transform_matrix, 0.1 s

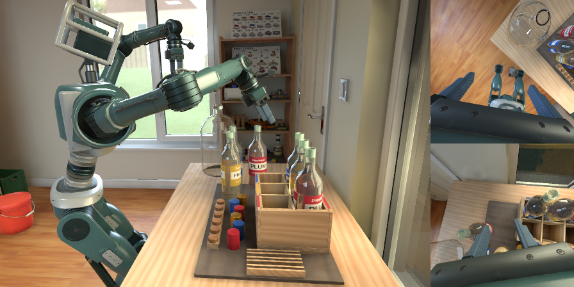R 578 -312 321, 50 -8 -86, -16 -99 1, 50. L 388 151 460, 0 0 -100, 0 -100 0, 110. Base. Camera 30 -1167 509, 36 89 -26, 92 -38 -3
right matrix: 0.854 -0.156 0.497 0.578 -0.131 -0.988 -0.084 -0.312 0.504 0.006 -0.864 0.321; gripper: 0.050
left matrix: 1.000 0.000 0.001 0.388 0.000 -1.000 0.000 0.151 0.001 0.000 -1.000 0.460; gripper: 0.110
base: 0.000 0.000 0.000

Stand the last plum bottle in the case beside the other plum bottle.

right matrix: 0.859 -0.121 0.498 0.587 -0.106 -0.993 -0.059 -0.255 0.501 -0.002 -0.865 0.312
